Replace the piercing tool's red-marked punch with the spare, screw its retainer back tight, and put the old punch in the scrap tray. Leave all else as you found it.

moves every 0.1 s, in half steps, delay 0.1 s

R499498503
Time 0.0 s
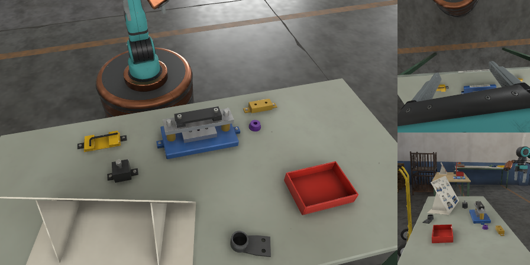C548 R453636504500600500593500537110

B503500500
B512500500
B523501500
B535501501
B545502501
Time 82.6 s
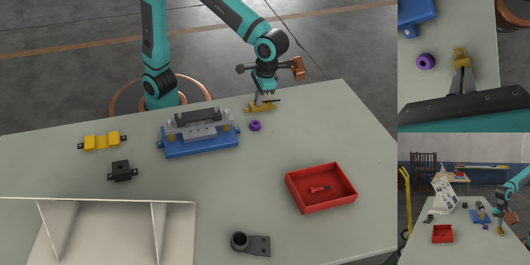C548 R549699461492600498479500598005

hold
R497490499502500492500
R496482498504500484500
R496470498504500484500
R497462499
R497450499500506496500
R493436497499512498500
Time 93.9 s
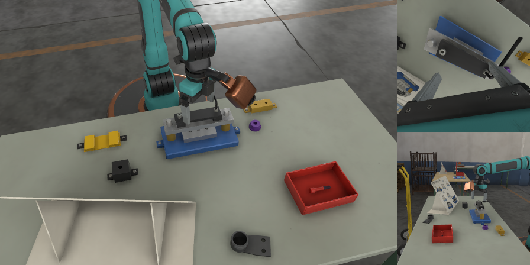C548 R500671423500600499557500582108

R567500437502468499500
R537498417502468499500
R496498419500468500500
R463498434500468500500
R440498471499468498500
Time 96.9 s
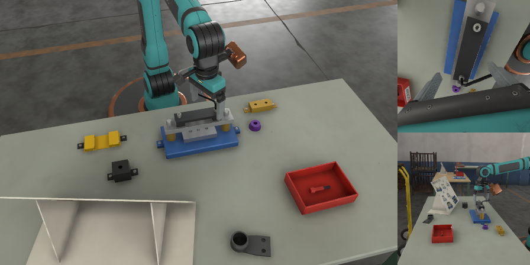C548 R505673429501600498434502575107

R599498541
R599498525
R591498508
R583498499
R572498492
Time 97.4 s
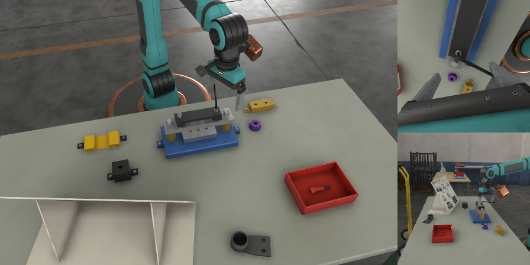C548 R519672436498600499430499572110

R562500491
R553502491
R544502492
R538502493
hold
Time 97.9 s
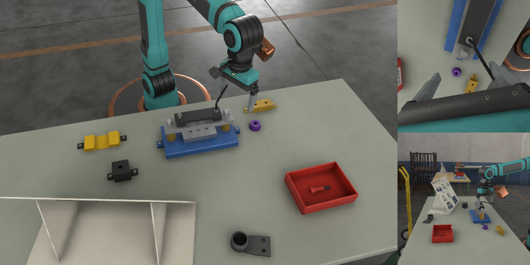C548 R526672434497600501430498571110

hold
R514500496498500492500
R496500493498486492500
R476500491498474492500
R458500488499468494500
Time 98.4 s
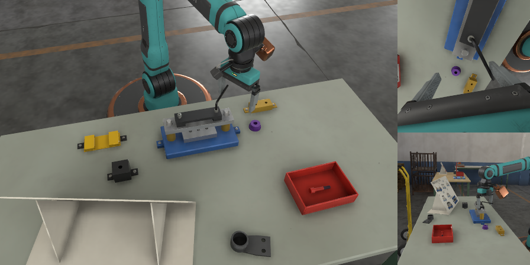C548 R527672435498600501426498567110

R445498491497462495500
R441494498498458497460
R439494499499456498460
R444494496498458501460
R457496491493468504460
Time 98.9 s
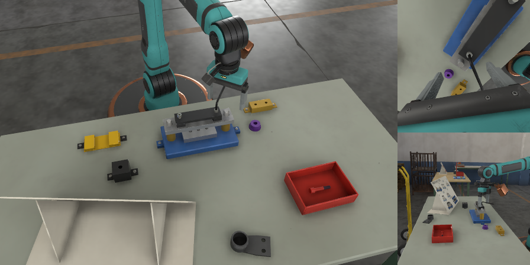C548 R517672433501600500410501545087

R474494488487480505460
R488496491487492505473
hold
hold
R498496501498500501478
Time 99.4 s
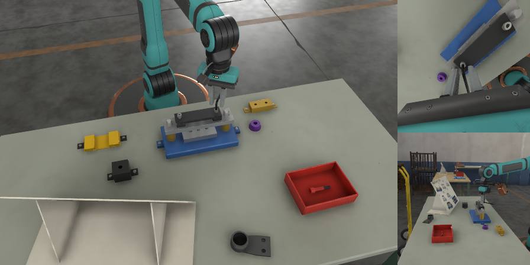C548 R512672431498600494405500531021

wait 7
R498496501
hold
hold
R498494501508500498500
R497490499513500495500
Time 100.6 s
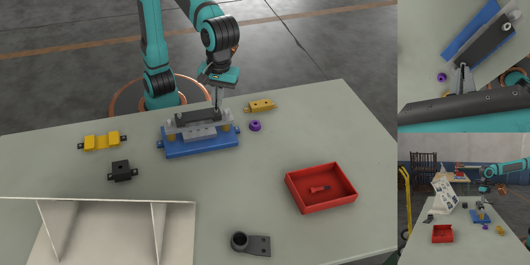C548 R512671431498600494405500531005

R492478498513502495500
R482466497508506498500
R450458490503512501500
R417458482500518500500
R390466475500522500500
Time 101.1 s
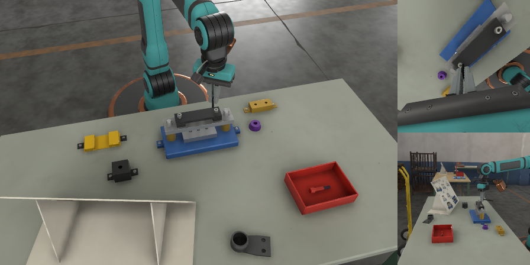C548 R508666429500600500406500535005

R379476473500524500500
R387490475498524501500
R405502478499522503500
R438506486499516503500
hold
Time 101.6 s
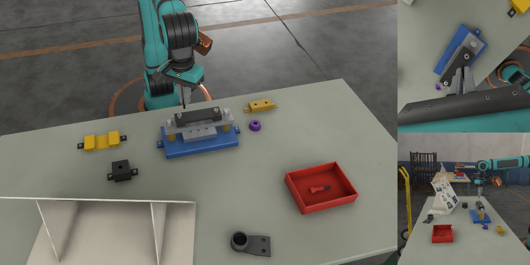C548 R486664424501600500413501549005

hold
R497498502
hold
hold
R499508503
R499516503
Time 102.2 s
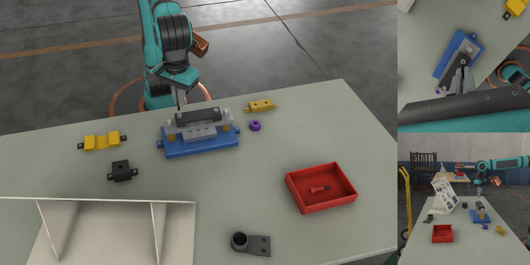C548 R483664424500600500414500551005

R499522503500502500500
R499520503
R501514502
R501510502
R501508502
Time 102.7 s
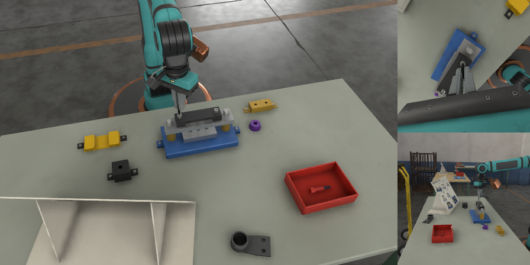C548 R484668424500600500414500552005

R499506503
R499504503
R499504503
hold
hold
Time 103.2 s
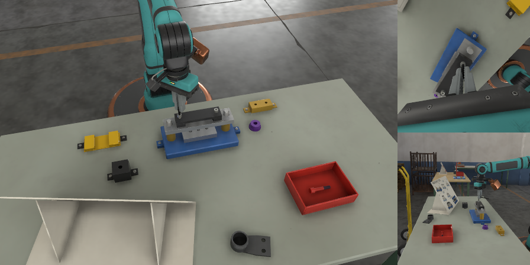C548 R484670424500600500414500552005

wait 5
R499500503
hold
hold
hold
hold
R499498503500500500515
hold
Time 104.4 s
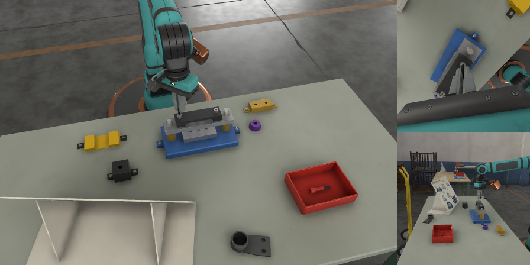C548 R484670424500600500414500552005

hold
hold
R503498501500500500517
R514498503
R525498506500500500517
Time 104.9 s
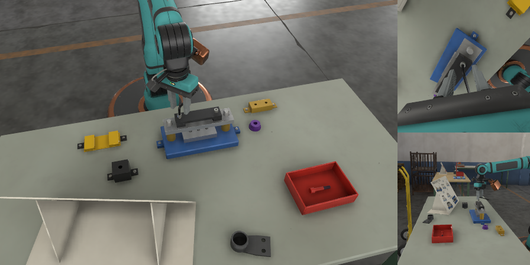C548 R484670424500600500414500552037

R535498507
R537498508500500500517
R539498507
R536496506
R526496505
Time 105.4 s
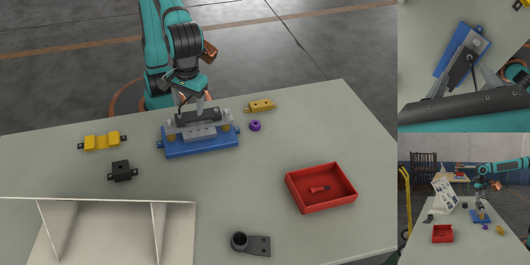C548 R491670425500600500414500552072

hold
hold
hold
hold
R508498493499512498500
R517498483499524498504
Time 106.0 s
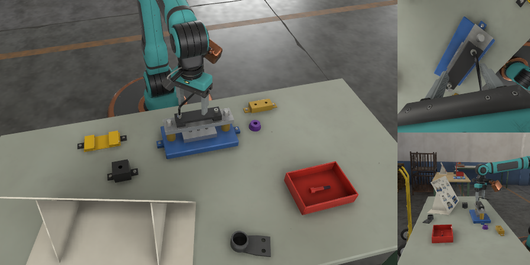C548 R493670425500600500414500552072

R528498465500534500500
R532498448500538500504
R519500426500540500500
R496500412500540500504
R460500414500540500500
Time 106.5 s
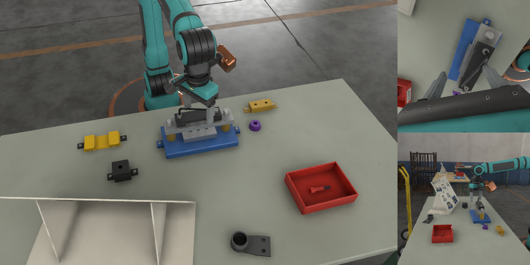C548 R498670416500600500429500571084

R431498432499540498504
R413498468497540499500
R410498505497540499504
R429498540498538501500
R456498563498538501504
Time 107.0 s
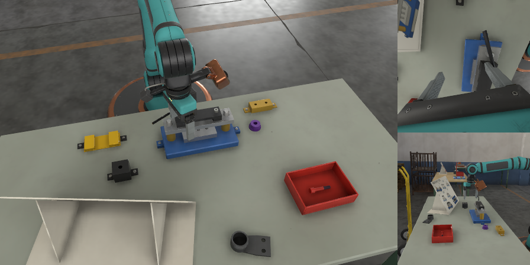C548 R484671406501600500452500588092

R496496568500538500500
R529498557500540500504
R555498525500540500500
R563498492500540500504
R552498455500538500500
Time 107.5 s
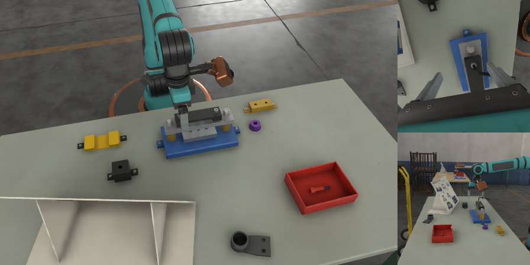C548 R486670416500600500478501597104

R528500427500538500504
R487500417500538500500
R450498420500540500500
R418498449500540500500
R401498483500540500500
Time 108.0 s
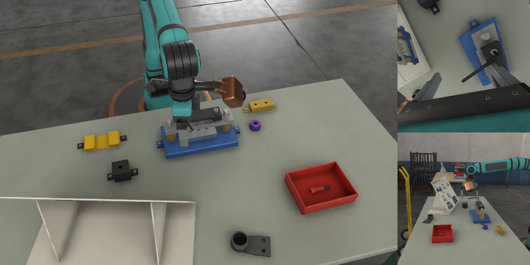C548 R486671402500600500505500600108

R403498525498540501500
R419496560498540501500
R456496582498538501500
R492498588498538501500
R532500572500538500500
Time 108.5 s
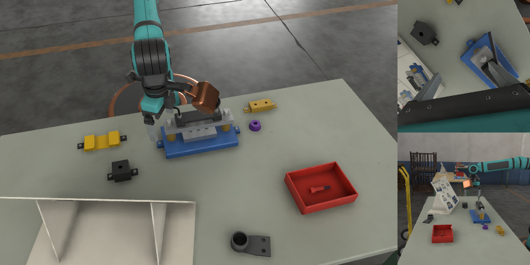C548 R471671409500600500533500595107

R555500544500538500500
R561498505500540500500
R551500472500540500500
R521498445500540500500
R487498436500540500500
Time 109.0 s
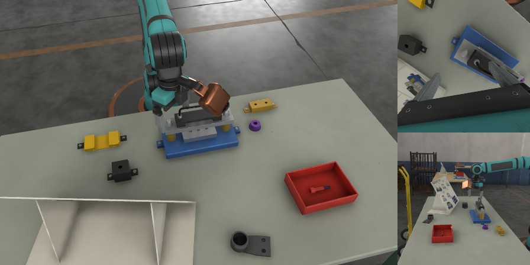C548 R480671413500600500557500582108

R448498445500538500500
R420498468499538498500
R406498507499540498500
R410498545498540501500
R435498579498540501500
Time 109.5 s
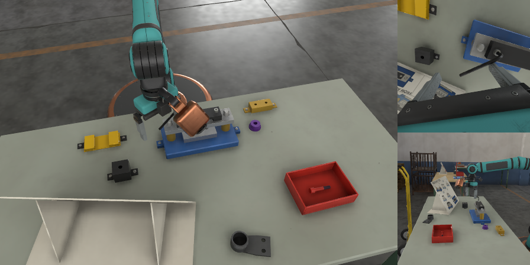C548 R469671406501600500578499563108

R467498597499538503500
R509498597500538500500
R544498581501538502500
R567498549500538500500
R573498512500540500500
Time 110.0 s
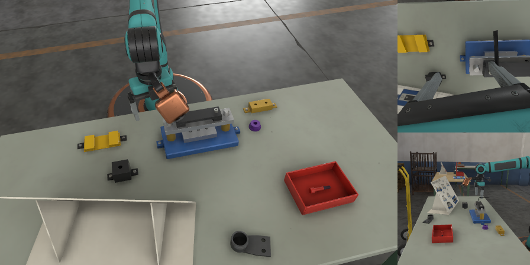C548 R466671423500600500592500539107

R557498475500540500500
R533498450500540500500
R494500443500538500500
R458498453500538500500
R430498484500540500500
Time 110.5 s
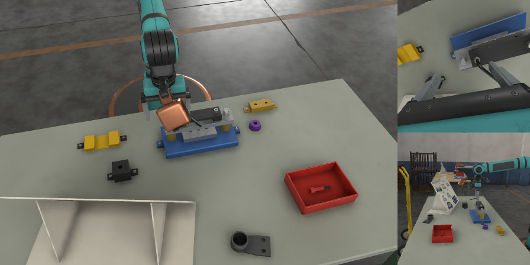C548 R474671417499600500599501513108

R417498517500540500500
R417500557500540500500
R430500589500540500500
R462500616498540501500
R503500629498538501500
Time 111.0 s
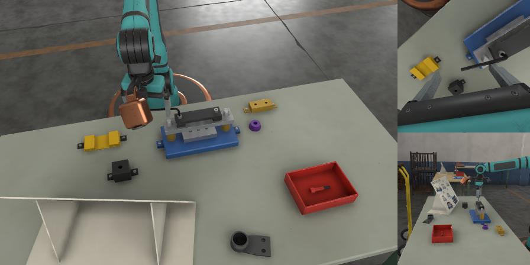C548 R459672424500600500599500485108

R550500622499538503500
R587502602501538502500
R615502567502540499500
R626502532502540499500
R624500493502540499500
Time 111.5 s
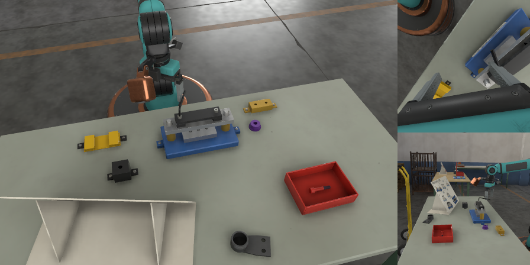C548 R472672444499600500591500458107

R613500463500538500500
R592500436500538500503
R569500417499538498500
R539500402501538497500
R512502392501536497500
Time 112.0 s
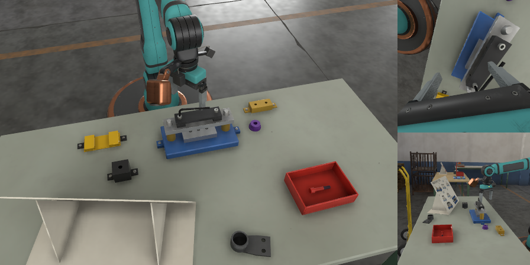C548 R490672435499600500575501434105

R480502393499526498500
R452502401
R427500418
R408500436
R399498460
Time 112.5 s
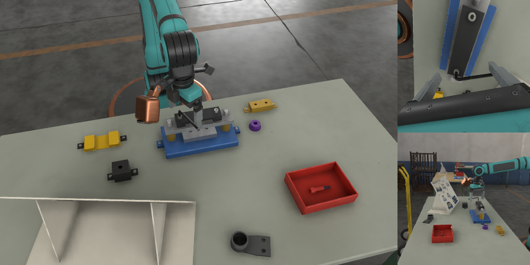C548 R486673418500600501568501426108

R399498479
R406496496
R413496506
R426496512
R436500513
